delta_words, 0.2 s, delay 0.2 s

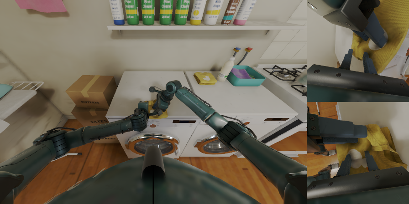R 5 485 414, -45 89 5, 1 -5 100, 38. L -44 462 421, 7 50 86, -3 87 -50, 30. Base. Head 0 45. Camera 1359, 0 71 71, 100 0 0

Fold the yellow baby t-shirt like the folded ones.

R down 1 tipaway 0 open 1 L right 1 down 2 away 5 tipaway 0 B500500500
